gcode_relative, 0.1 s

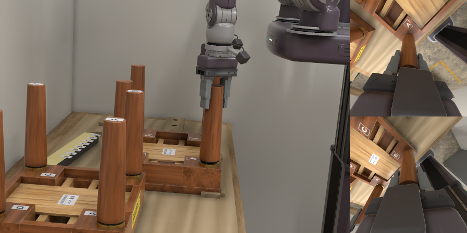R 301 -21 1095, -1 0 -100, -60 -80 0, 45. L 301 272 1094, 0 -1 -100, -84 -54 0, 45. Base. Camera 329 1748 1391, 5 -97 -22, -100 -6 6

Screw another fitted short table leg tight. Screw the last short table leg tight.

T1 G91 G1 X0.1 Y0.3 Z-0.3 A0.0 B0.1 C-11.8 S29.7
T2 G91 G1 X0.0 Y0.0 Z0.0 A-0.1 B0.1 C-11.9 S29.9
